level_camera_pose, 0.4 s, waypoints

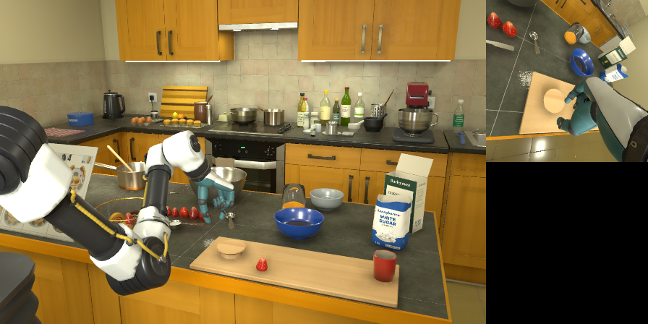R -78 423 1040, 2 99 -11, 70 6 71, 20, tips 15 23 124, 15 71 125, 6 44 74, -10 40 66, -21 39 59. Base. Camera 557, 0 25 97, 100 1 0
R481606510502599489570506571020t500500500i500500500m500500500r500500500l500500500 B500500500

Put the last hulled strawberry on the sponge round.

R511604495515599505594484531020i500499500l501500500
